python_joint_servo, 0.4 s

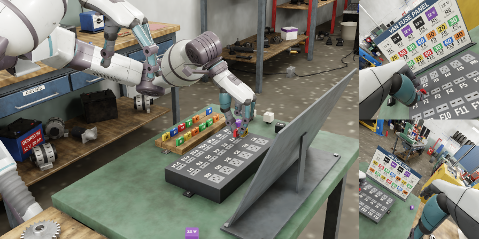R joints 123 19 -60 111 63 -115 77, 653 69 365, 0 0 -100, 100 0 0, 119, tips 21 -14 152, 30 130 154, 6 130 155. L joints 61 54 -14 112 46 -87 29, 733 413 90, 2 0 -100, -100 -7 -2, 0, tips 21 -47 153, 25 -70 155, 9 -56 79. Torso joints 385. Base. Camera 1252 -545 620, -55 72 -42, 81 59 -5
right.servo_j([2.155, 0.337, -1.046, 1.937, 1.104, -2.010, 1.341])
right.gripper.move(0.119)
right.move_thumb(0.021, -0.014, 0.152)
right.move_index(0.030, 0.130, 0.154)
right.move_middle(0.006, 0.130, 0.155)
left.servo_j([1.069, 0.938, -0.239, 1.962, 0.801, -1.521, 0.514])
left.gripper.move(0.000)
left.move_thumb(0.021, -0.047, 0.153)
left.move_index(0.025, -0.070, 0.155)
left.move_middle(0.009, -0.056, 0.079)
torso.move(0.385)
base.move(0.000, 0.000, 0.000)

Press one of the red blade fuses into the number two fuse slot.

left.servo_j([1.047, 0.940, -0.227, 1.976, 0.784, -1.504, 0.532])
left.move_thumb(0.024, -0.062, 0.148)
left.move_index(0.027, -0.055, 0.150)
left.move_middle(0.009, -0.055, 0.080)
